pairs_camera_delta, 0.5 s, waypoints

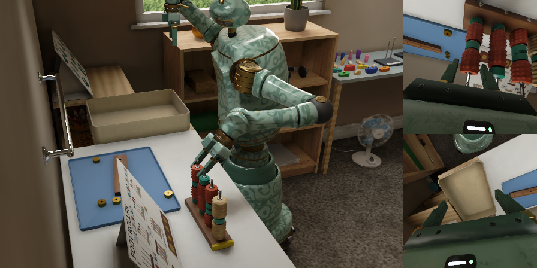R -122 -412 1876, -2 88 47, 16 47 -87, 110. L -12 120 1432, -63 77 13, 36 43 -82, 50. Base. Camera 933, 1 -88 -47

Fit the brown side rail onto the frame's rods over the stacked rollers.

R: position x=+0 y=+0 z=+0 | L: position x=+36 y=-53 z=-12 rotation rx=-0.2 ry=+1.5 rz=+0.3 grip=+3 | base forward=+0 left=+0 turn_left=+0.0
